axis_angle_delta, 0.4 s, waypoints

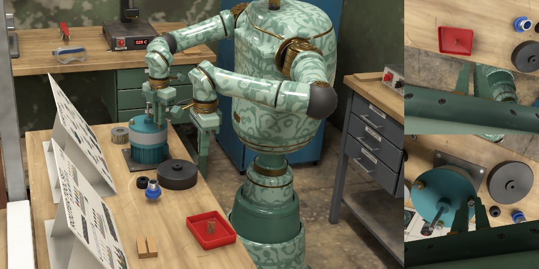R 431 22 169, 0 0 -100, -54 84 0, 12. L 392 386 241, 0 0 -100, 3 -100 0, 10. Base. Camera 822 1706 979, -27 -85 -45, -96 29 4

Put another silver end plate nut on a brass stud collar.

right position: -0.1 0.0 -0.3; rotation: -0.01 0.00 -1.00 51.2; gripper: 0.0
left position: 0.0 0.0 0.0; gripper: 1.0
base: 0.0 0.0 0.0
